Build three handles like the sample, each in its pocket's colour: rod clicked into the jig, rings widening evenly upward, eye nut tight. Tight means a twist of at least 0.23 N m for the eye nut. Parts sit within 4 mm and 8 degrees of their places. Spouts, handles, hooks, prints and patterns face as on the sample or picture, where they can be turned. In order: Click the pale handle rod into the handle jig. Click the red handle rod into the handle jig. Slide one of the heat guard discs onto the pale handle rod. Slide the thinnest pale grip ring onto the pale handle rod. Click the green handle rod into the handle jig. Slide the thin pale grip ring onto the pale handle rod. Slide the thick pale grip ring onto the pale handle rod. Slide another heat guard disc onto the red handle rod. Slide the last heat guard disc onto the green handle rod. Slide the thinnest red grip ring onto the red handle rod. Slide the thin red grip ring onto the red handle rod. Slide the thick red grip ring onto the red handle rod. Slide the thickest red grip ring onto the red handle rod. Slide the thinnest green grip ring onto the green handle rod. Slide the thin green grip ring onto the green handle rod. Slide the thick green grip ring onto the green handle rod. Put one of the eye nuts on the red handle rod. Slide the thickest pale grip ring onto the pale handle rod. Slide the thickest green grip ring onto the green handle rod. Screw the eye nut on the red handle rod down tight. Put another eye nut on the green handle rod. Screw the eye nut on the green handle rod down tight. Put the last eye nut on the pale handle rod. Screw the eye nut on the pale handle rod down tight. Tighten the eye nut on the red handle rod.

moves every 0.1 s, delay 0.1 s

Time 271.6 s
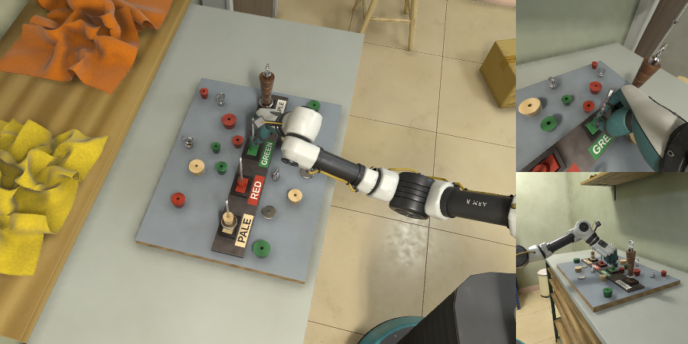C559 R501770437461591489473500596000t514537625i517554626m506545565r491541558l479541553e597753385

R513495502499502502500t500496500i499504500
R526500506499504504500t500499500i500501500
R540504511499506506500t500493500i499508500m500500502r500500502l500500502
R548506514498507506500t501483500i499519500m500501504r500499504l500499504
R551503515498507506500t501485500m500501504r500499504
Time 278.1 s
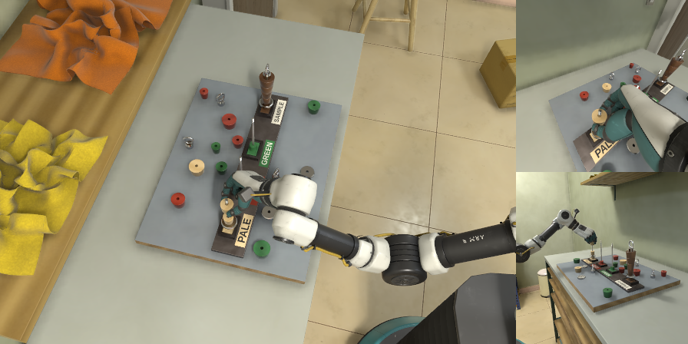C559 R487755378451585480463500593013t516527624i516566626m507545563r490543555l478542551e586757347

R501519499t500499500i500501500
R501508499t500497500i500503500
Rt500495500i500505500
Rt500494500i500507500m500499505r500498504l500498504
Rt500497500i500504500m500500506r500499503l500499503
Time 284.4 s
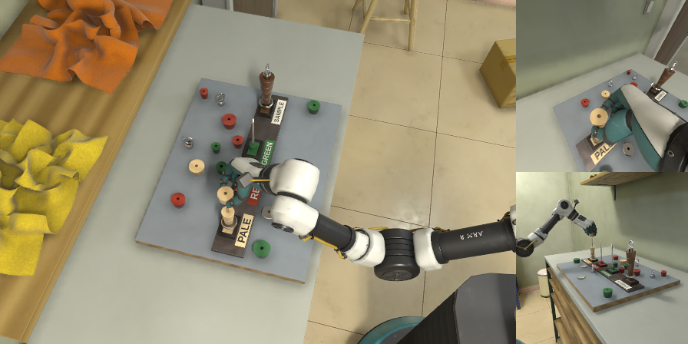C559 R487741379451585480463500593018t515523624i515567625m507545563r490542556l478542551e581750347

R501513498
R501522499
R501529499t500506499i501493499r500501500
R501527499t500502500i500498500
R501519499t500499500i500501500r500499500
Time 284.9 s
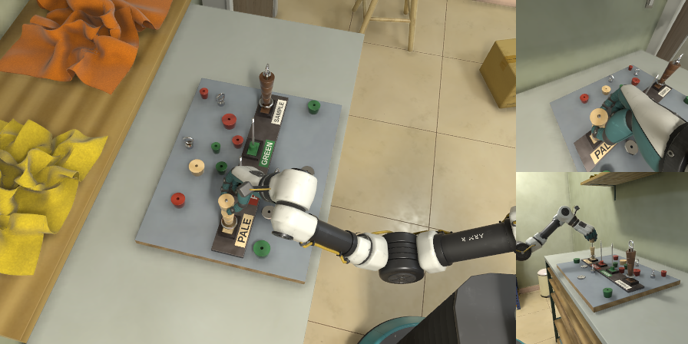C559 R487751379451585480463500593018t515523624i515567625m507545563r490542556l478542551e585755347

R501509499t500497500i500503500r500499500
R501502499t500495500i500505500
Rt500494500i500508500m500499505r500499504l501498502
Rt500498500i500506500m500499506l500498505
Rm499500506r500499507l500499504
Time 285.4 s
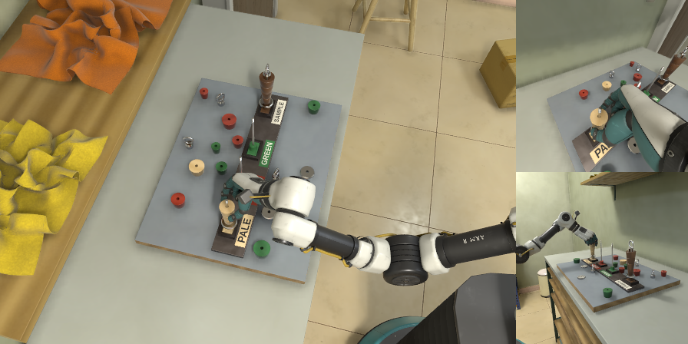C559 R487756379451585480463500593026t515517624i515573626m507544564r490541557l478541551e587758347

R504497500m499500506l500499506
R510495502m500500505r500500504
R517499504r500500502
R523508507m500500502r500500502
R523513508l501500501
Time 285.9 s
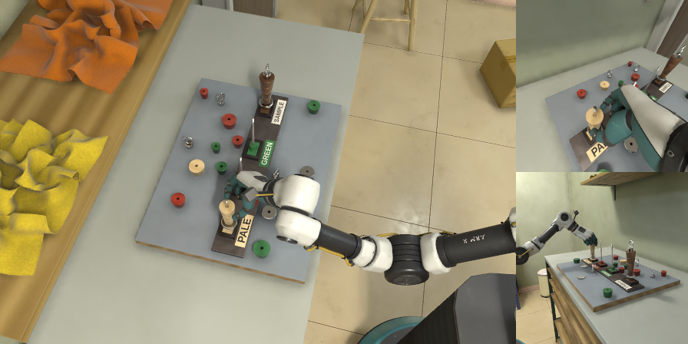C559 R490756380451585480463500593028t515517624i515576626m506544573r490540565l478539559e589759348

R519512507
R512507504
hold
hold
hold
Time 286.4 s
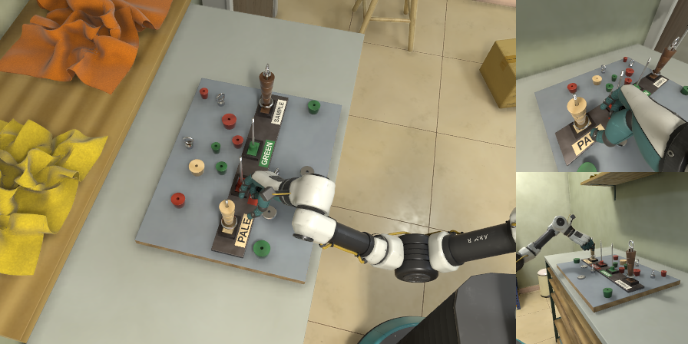C559 R498761383451585480463500593028t515517624i515577626m506544574r490540566l479539560e596765351

R501498499t500499500i500501500
Rt500493501i500508501
Rt500483501i500519500
Rt500476499i500524498
Rt501478498i501519497
hold
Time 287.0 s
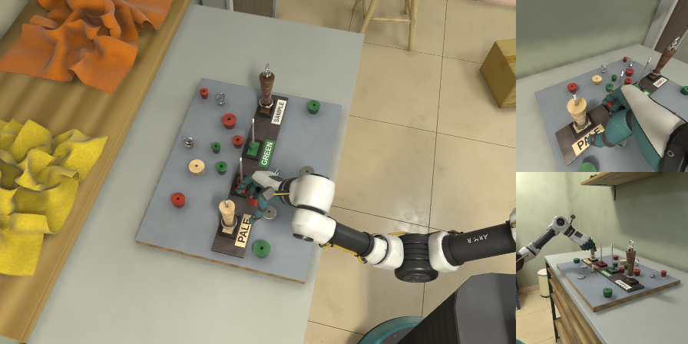C559 R498761383451585480463500593053t515501625i515595626m506544574r490540566l479539560e596765351

Ri500504499
hold
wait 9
R505503501500502500500t499512502i500488502
R510508502501504500500t500516500i500483500
R514512504501505499500t500515498i500485497
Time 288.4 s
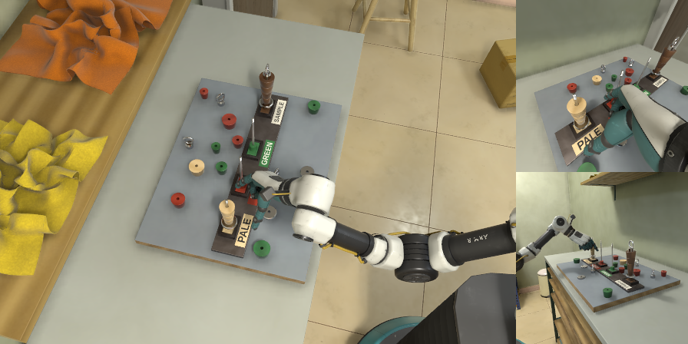C559 R498762383451585481464500593067t515491624i515602625m506544574r490540566l479539560e596766351

R515513504500506499500t500510493i500488487
R515513505500507499500t500511486i501489484
R516513504501507499500t501510492i500497498
R516513504501507499500t500506498i500497500m500500498r500500498l500501498
R516513504500506499500t500502494i500499495m500500501r500499500l500501500
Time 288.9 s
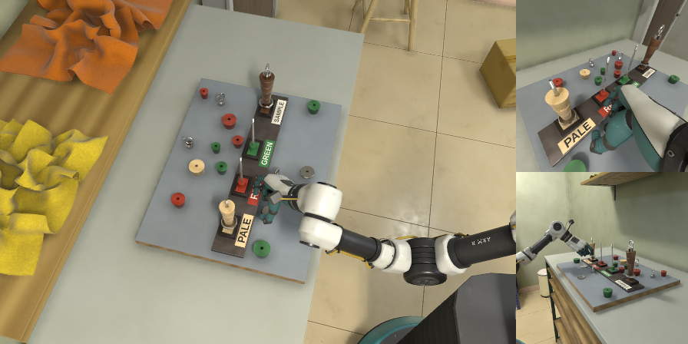C559 R505769386450586487474500597033t516514613i516579612m506544574r490540566l479539560e603770350

R515513505500506499500t499501497i500498497m500499500r500500499
R515513505500507500500t499503497i500498500m500500497r500501498l500500498
R512513503501506500500t499498501i500501500m500501500r500500501l500499500
R508511501500505500500t500500501i500498497m500501500r500500501
R504507500t501502500i501497497m500500497r500500497l500501498
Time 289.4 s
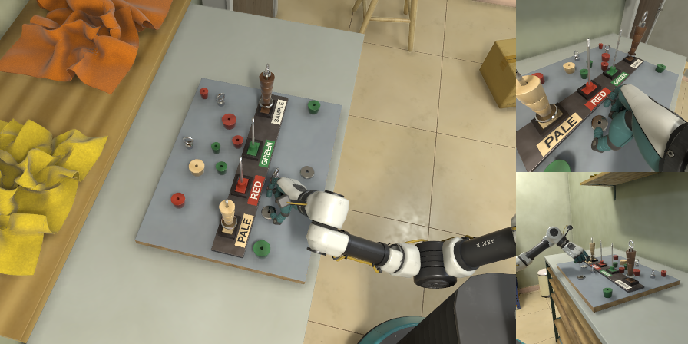C559 R512777389450586493485500599028t515517610i516577611m506544572r490540564l479539558e609774350

Rt501500497i500501498m500499501r500500501l500500501
Rt501501496i500500498r500500501l501500501
Rt500498497i500503499m500500503r500500502l500500502
Rr500500501l500500501
hold
Rt500499500
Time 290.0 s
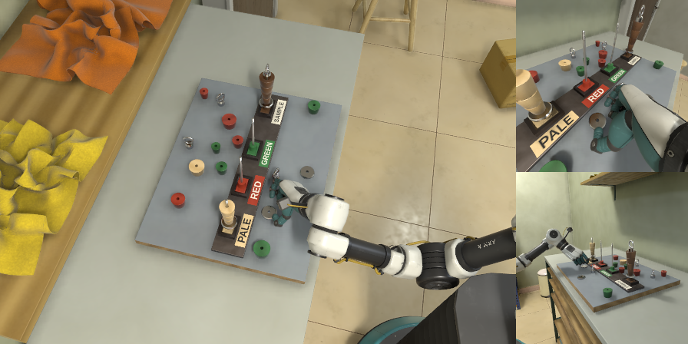C559 R513779390450586494487500599029t516516607i516578607m506543574r490540566l478539560e610774350

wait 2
R498504499
R495510498501501499500
R495515498
R495514498500500500500t500504500i500495501
R498510499t501505499
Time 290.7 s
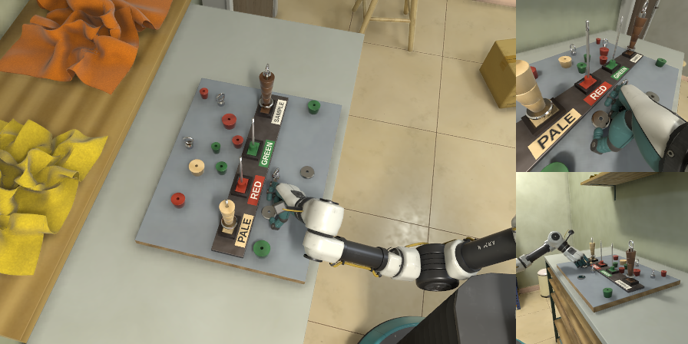C559 R511784389451587495488499599030t516516607i516578607m506543574r490540566l478539560e610774349

R500505499i501495500
R501501499t501504500i501495500
Ri500495500
Rt500498500i500499500
Rt499500500i500498499m500500499r500500499l501500499
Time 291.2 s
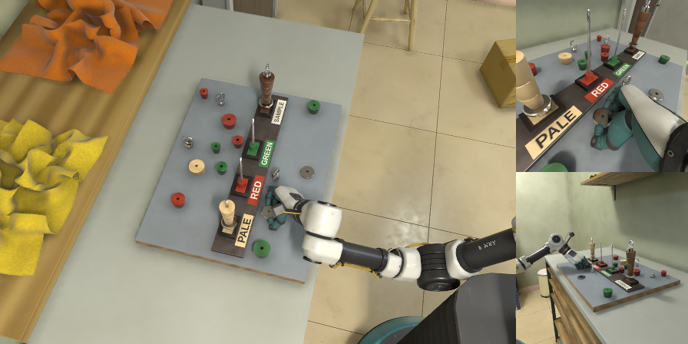C559 R511786389450587494488500599021t517521607i517571608m506543574r490540566l478539560e611774349

Rt499502499i500497498m500500497r500500497l501500497
R501496499
R501492499t500504499i500496499m500500497r500500497l501500497
R500483500m500500497r500500497l501500497
R500473500i501495499m500500497r500500497
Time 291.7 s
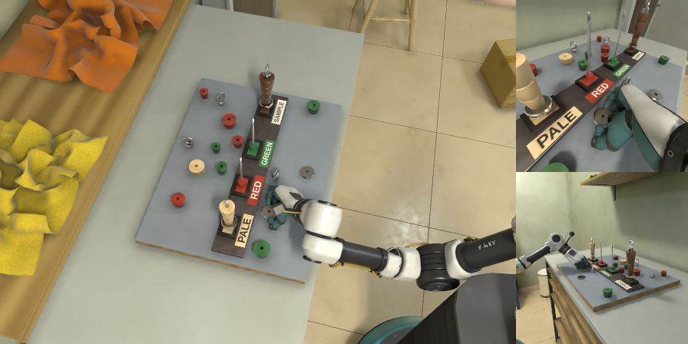C559 R511785389451587494488500599020t516522606i517571607m506544571r490540563l479539556e610774349

R498461501500499500500m500500497r500500497l500500498
R497452503i500496499m500500497r500501498l500501498
R494447508500499500500t500502499i500497499m500501498l500501499
R491447512500498500500r499502500l500501500
R487448517501495500500m500500501
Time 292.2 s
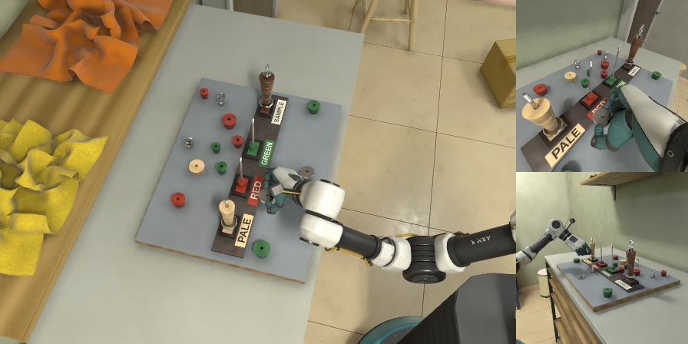C559 R508764392451587493486500599020t517522607i517570608m506544566r490541559l479540553e602769352

R483452521501492500500l500500501
R478457525500488500500
R473466527500486500500
R474477524500487500500
R480490517500491501500
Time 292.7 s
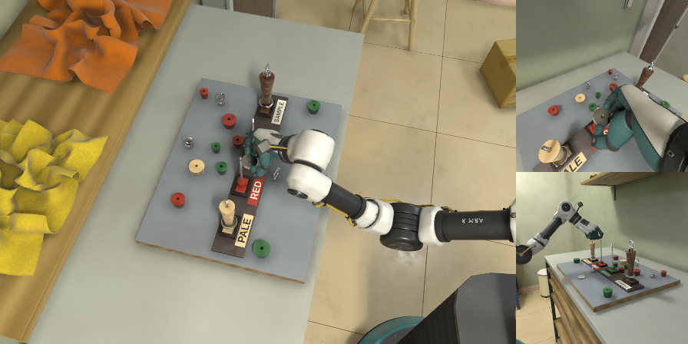C559 R497744404453587485469500595020t517522607i517570608m506544567r490542560l478540554e588755366

R488498508500495501500
hold
R499498499
Ri500497500
Rr500500501
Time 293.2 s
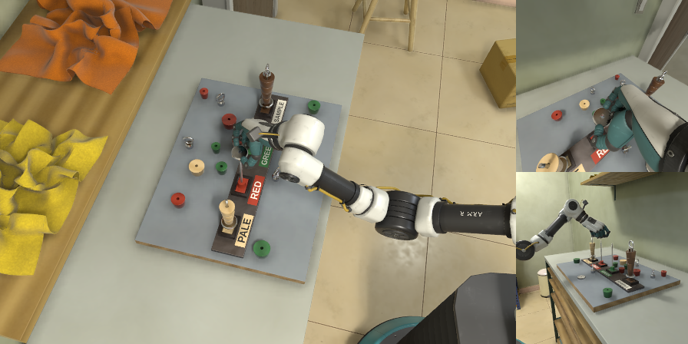C559 R492743407454587481462500593020t517522607i517570608m506544567r490542560l478540554e585750371

Rm500500501
hold
hold
R502502498
R503506498
R502508498
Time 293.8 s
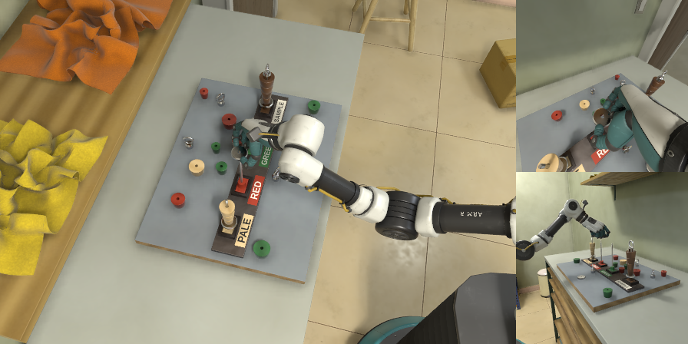C559 R492743407454587482463500593020t517522607i517571608m506544568r490542561l478540554e586750370

R501508499
R501508499
R501511499
R501518499
R501526499
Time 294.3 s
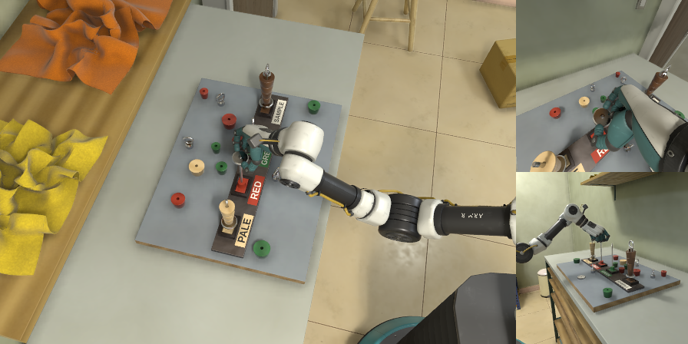C559 R493749407454587481463500593020t517522607i517571608m506544568r490542561l478540554e588753370

R502535499
R501539499
R501542499
R501538499t500501499i500497499
R501529499i500499500
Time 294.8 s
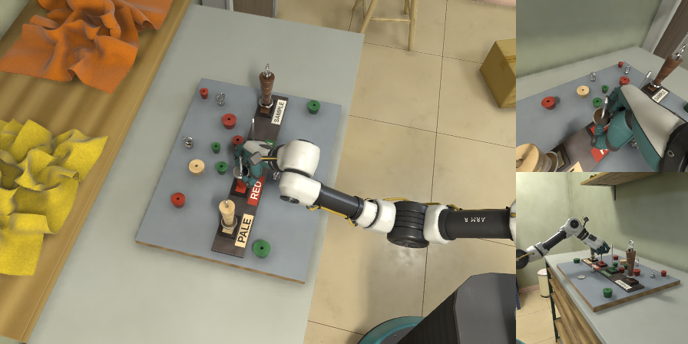C559 R493767407454587481462500593020t517522607i517571608m506544568r490542561l478540554e594760369

R501517499t500499500i500501500
R501506499t500496500i500503500
Rt498495501i499505500
Rt499496500i499506499m500500503r500500502l500500502
Ri500503499m500500504
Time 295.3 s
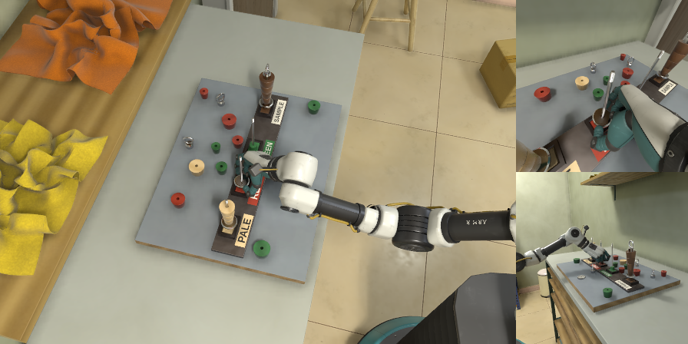C559 R493776407454587481463500593025t516518607i516574609m506544568r490542561l478540554e597762368

R501498499i500501499m500500504r500500502
R504496500501500499500m500500503r500500502l500500502
R510492502502500497500r500500502
R521487507502500494500t500499500i500501500r500500502
R532483512503499492500m500500501l501500501
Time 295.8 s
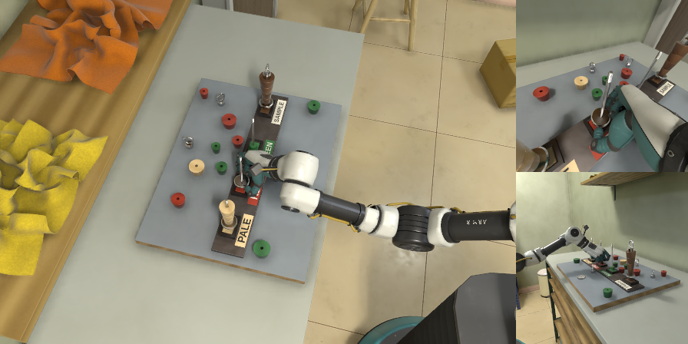C559 R494775407455588483463499593029t516517607i516577608m506544573r490541564l478540558e598762369

R543485516503499493500r500499501
R549493517502500495500
R552503516r500499501l500499501
R553509515
R553511513500500499500
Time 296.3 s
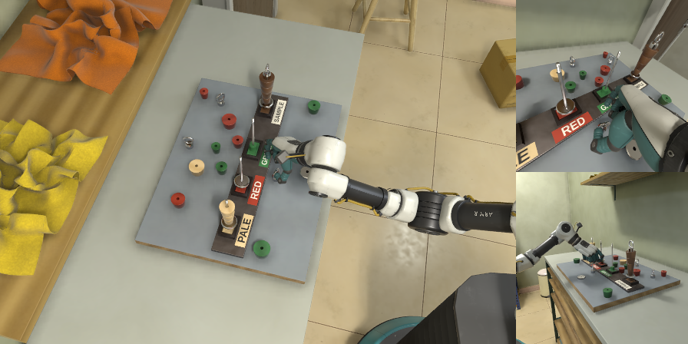C559 R515772415464592486463499593030t516516607i516578607m506544574r490540566l479540559e612765382

R552510510
R544510506
R529509502500499499500
R516506500
R506502499
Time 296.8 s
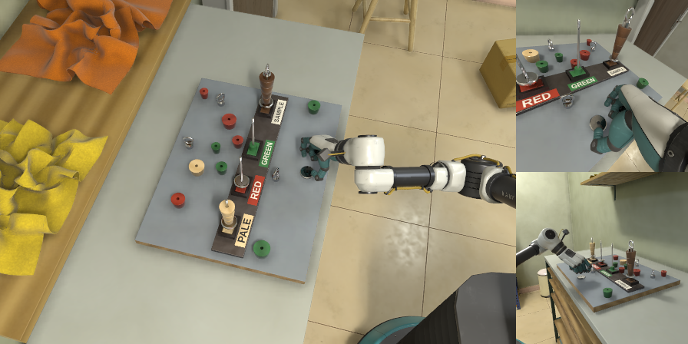C559 R538778421465593486462500593030t516516607i516578608m506544574r490540566l478539559e642758403

hold
hold
R500499499
hold
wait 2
R497504498
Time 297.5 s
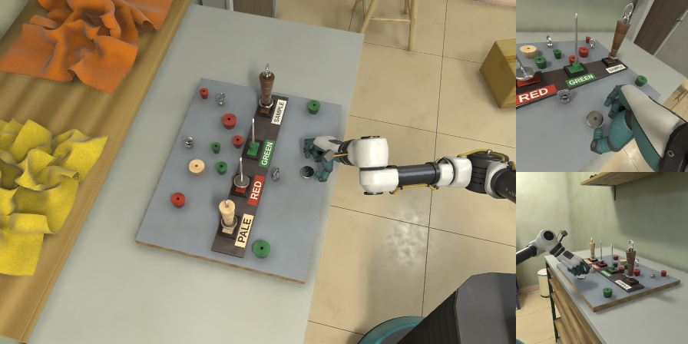C559 R540779421465593486462500592030t516516607i516578607m506544574r490540566l478539559e645757404

R494511498500501500500
R493515497
R494515497t501504499i501495500
R497511498t501505499
R499506499i500495500
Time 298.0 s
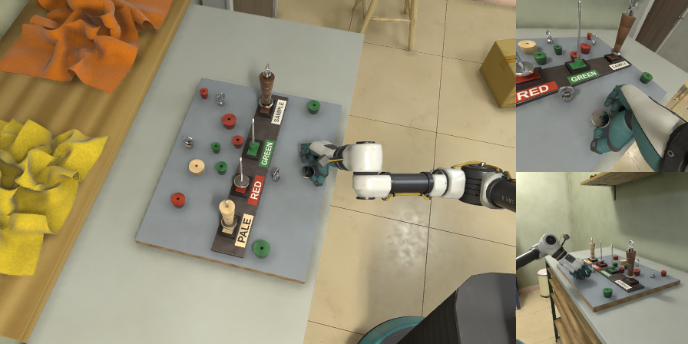C559 R537785420465593486463500593028t516517607i516577608m506544574r490540566l478539559e642763398

Rt500504500i500495500
Ri500495500
Rt500498500i500499500
Rt500500499i501498499m500500498r500500499l501500499
Rt500502500i501497499m500500497r500500497l501500497
R500495499t500503500m500500497
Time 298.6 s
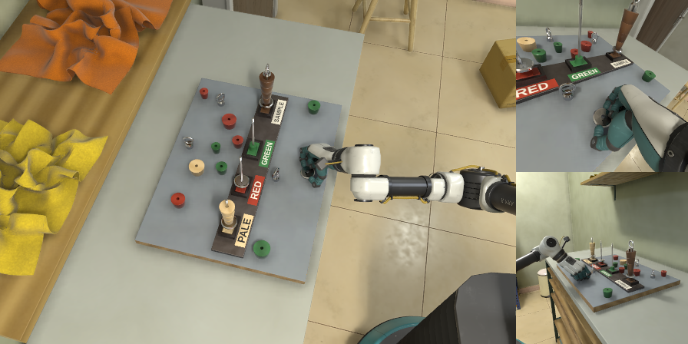C559 R537787420465593486463500593022t517520606i517571607m506544574r490540566l478539559e641764396

R499489499t500504500i500496499m500500497r500500497l501500497
R496478501t500504499m500500497r500500497
R491465503i500496499m500500497l500501498
R484455506500501500500t500503499i500497500m500500497r500501497l500501498
R477451510t500502499r500501498
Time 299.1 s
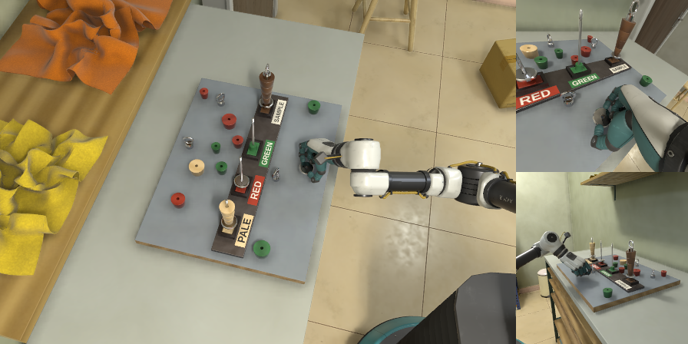C559 R535779421465593486463500593020t517522607i517570607m506544569r490540561l479539555e638761399

R471451512500501500500r500501499
R467452514500501500500m500500501r500501500l500500501
R464454516
R462456517
R461460517
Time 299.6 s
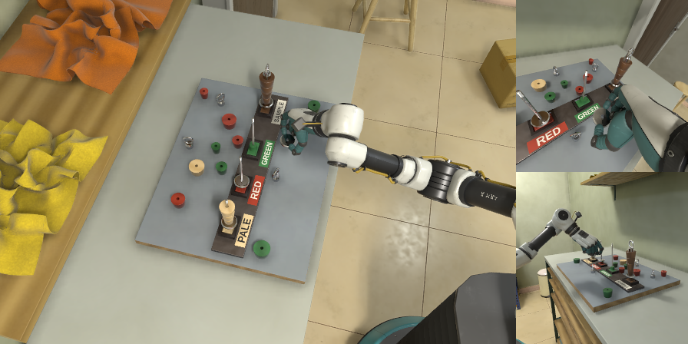C559 R520756428465593486464501593020t517522607i517570608m506544568r490541560l478540554e613755396

R460466517501499500500
R463476515t500503499
R472491510501499501500i501496498m500500499l500500499
R484500505i501495498m500500498r500500499l500501499
R494501503t500504498r500501498
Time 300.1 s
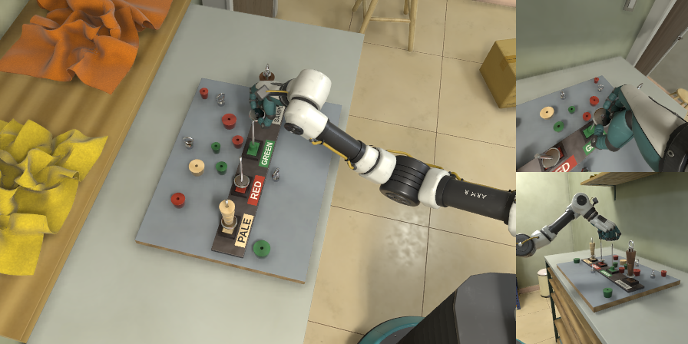C559 R501743435466593485463501593020t517522607i517570608m506544568r490541560l478540554e589741388

Rt500503498i500496499m500500498l501501499
Rt500502499i500497500m500501500r499500500l501500500
Ri500497499m500500501r500499501
Rm500500502l500499501
Rr500500501
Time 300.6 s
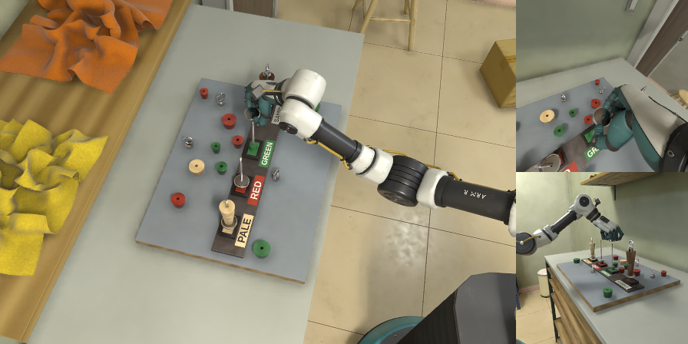C559 R500743436465593486463500593020t517522607i517571608m506544566r490542559l479541553e588740387

hold
hold
R502502498
R503505498
R503507498
R502507499
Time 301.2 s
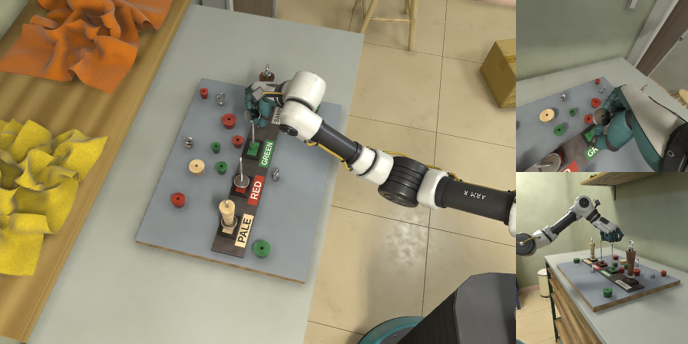C559 R500745436465593486463500593020t517522607i517570608m506544567r490542560l478540554e589741387

R501510499
R501511499
R501518498
R501527498
R501535499
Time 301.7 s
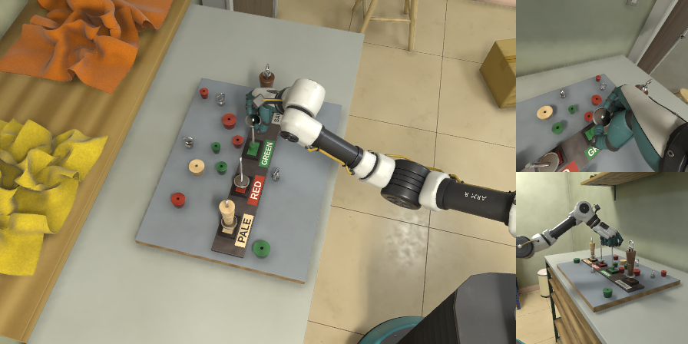C559 R500751436465593486463500593020t517522607i517570608m506544567r490542560l478540554e591744387

R501539499
R501540499
R501538499i500498500r500500501
R501528499500500500500t500501500i500499500r500500501
R502517499t500499500i500501500r500500499
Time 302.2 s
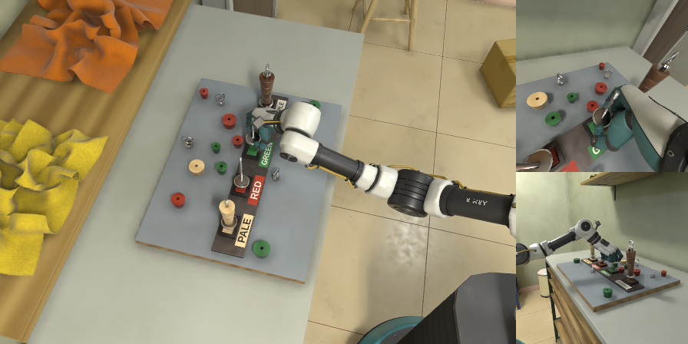C559 R500771436465593486463500593020t517522607i517571608m506544567r490542560l478540554e596751385

R501506499t500496500i500503500r500500499
Rt499495500i500505500
Ri499506499m500500503r500500502l500500502
Ri499504499m500499505r500499505l500500503
Rm500499505
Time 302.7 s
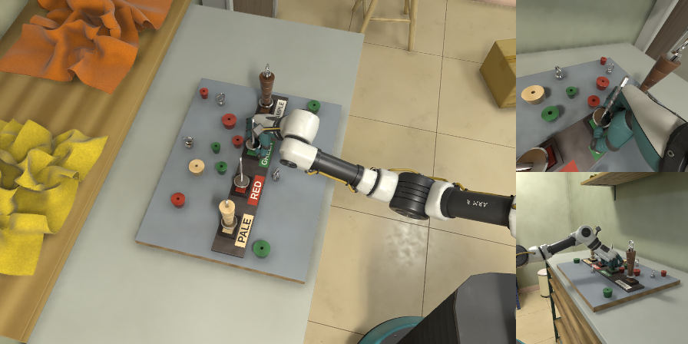C559 R500776436465593486463500593028t516517607i516576608m506544568r490541560l478540555e597752385

R506496500r500499503l500500502
R513490504m500500502r500500502l500500502
R524482510
R534474517r500500501
R537473517l501499501
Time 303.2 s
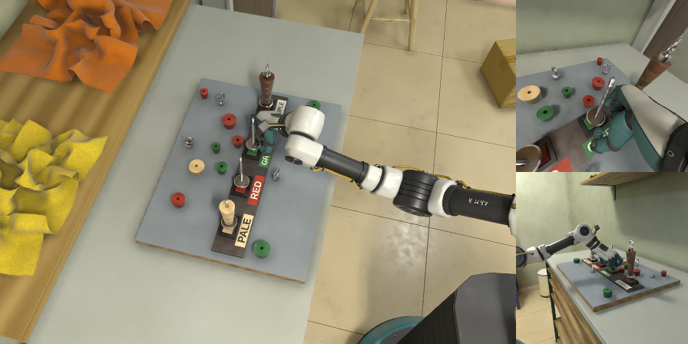C559 R504773438465593486463500593029t516517607i516578607m506543574r490540565l478540558e601753388

R530478513
R518486507
hold
hold
hold
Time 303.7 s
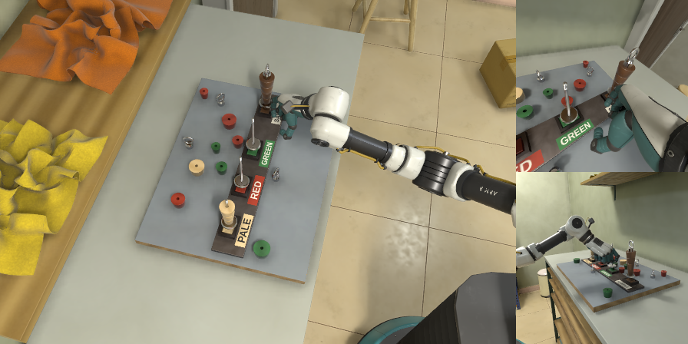C559 R516765444465593486463500593029t516517607i516578607m506543574r490540566l479539559e613751400

hold
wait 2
R502498499
R502497500
hold
hold
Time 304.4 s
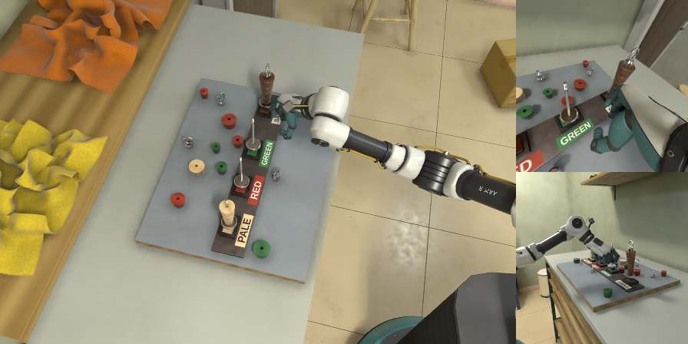C559 R516765444465593486463500593029t516517607i516578607m506543574r490540566l479539559e613751400

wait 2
Rt501498504i499503506
Rt502491512i499511514
Rt502482515i499521515
Rt499476511i501522509
Rt500482504i501513502
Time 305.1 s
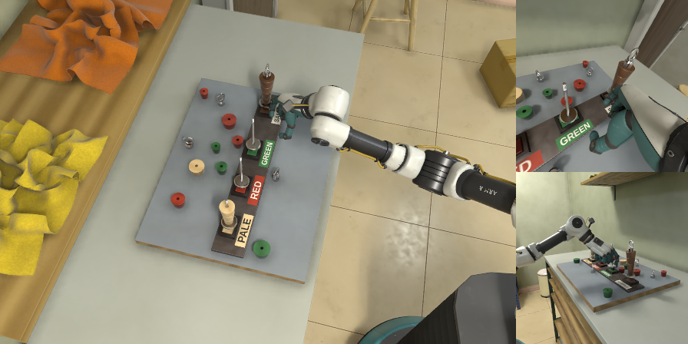C559 R517765445465593486463500593046t518507619i514592622m506543574r490540566l479539559e613751400

Rt498490500i501505500
Ri500501500
hold
hold
R501494499e500495500
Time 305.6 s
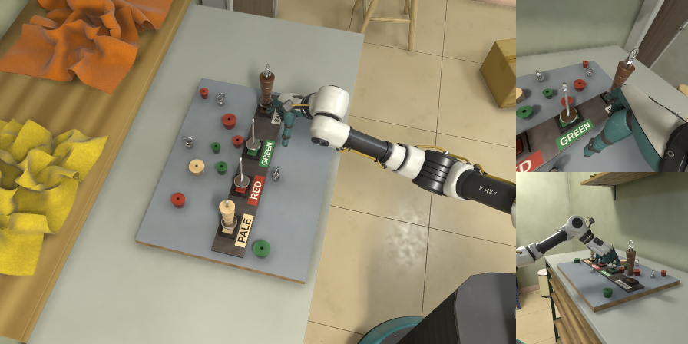C559 R517765445465593486463500593071t515488623i515606624m506543574r490540566l479539559e613751400

R501486499e500488500
R501477499e500480499
R501472498e499476498
R501470498e498474498
R501474499e499475498
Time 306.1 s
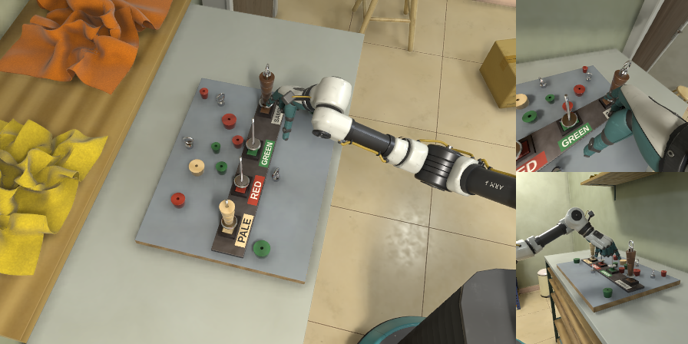C559 R516756444465593486463500593071t515488623i515605624m506543574r490540566l479539559e612745399

R501477499e500476498
R501477499e500476498
R501477499e501476498
R501477499e501476499
R501478498e501477499
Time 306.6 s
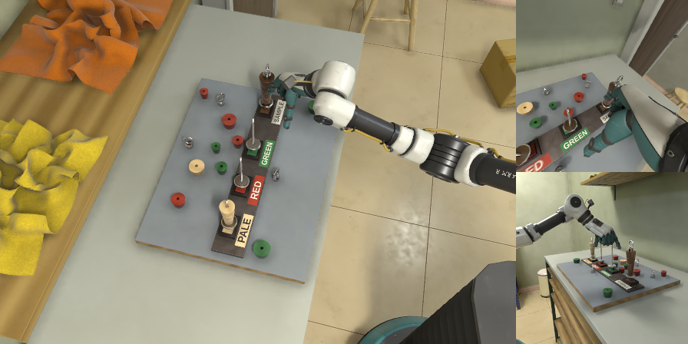C559 R517744445465593486463500593071t515488623i515605624m506543574r490540566l479539559e612732398

R501478498e500477499
R501478499e500477499
R501480499e501478499
R501486499e502482499
hold
